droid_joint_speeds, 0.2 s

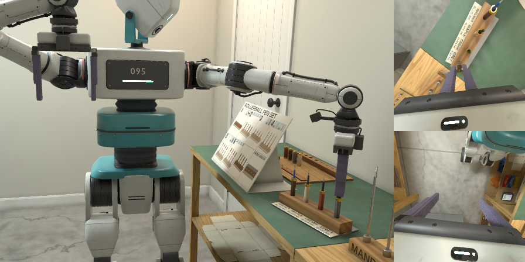R joints 125 49 -90 113 -57 105 -111, 350 -200 351, 0 0 -100, 0 100 0, 128. L joints 94 5 101 54 -100 -83 -4, 533 530 119, 0 0 -100, -81 59 0, 21. Torso joints 389. Base. Camera 1437 -66 486, -96 20 -21, 20 98 3

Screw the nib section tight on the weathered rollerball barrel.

[-0.02, 0.01, -0.01, 0.04, -0.02, -0.03, 0.01, 0.00, -0.04, 0.00, -0.03, -0.03, 0.02, 0.00, 2.05, 0.83, 0.014, 0.000, 0.000, 0.00]
